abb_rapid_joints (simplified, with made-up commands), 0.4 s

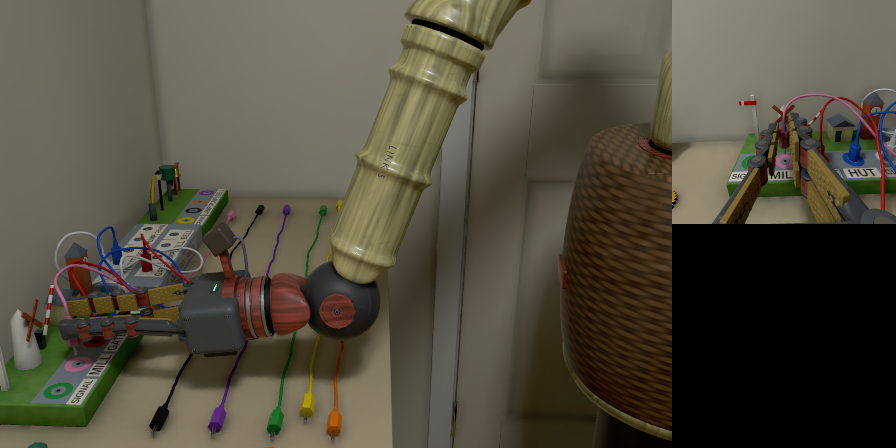R joints -35 32 78 46 -149 62 -12, 734 341 79, 98 14 -11, 14 -99 1, 13. Torso joints 249. Base. Camera 342 902 433, 19 -91 -36, -98 -20 -1
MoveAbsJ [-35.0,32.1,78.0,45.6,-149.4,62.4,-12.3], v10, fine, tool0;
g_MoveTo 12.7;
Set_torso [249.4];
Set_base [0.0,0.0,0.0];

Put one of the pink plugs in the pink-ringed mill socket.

MoveAbsJ [-35.0,33.9,77.7,44.7,-149.5,62.9,-12.0], v30, fine, tool0;
g_MoveTo 0.4;
Set_base [0.2,0.0,0.0];
